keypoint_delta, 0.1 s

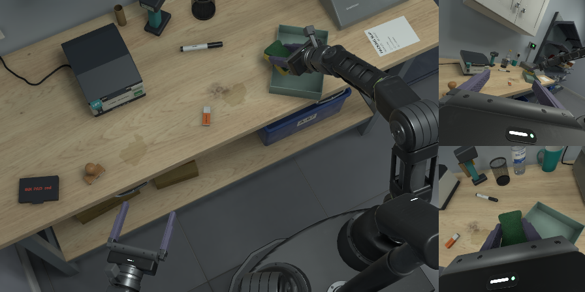R 176 1464 877, -48 71 51, 74 0 68, 50. L -177 1349 365, 24 7 97, 97 -9 -23, 110. Camera 1577, 0 93 37, 100 0 0

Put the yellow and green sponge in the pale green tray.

R542506523503501502496501497 L500500500500500500500500500
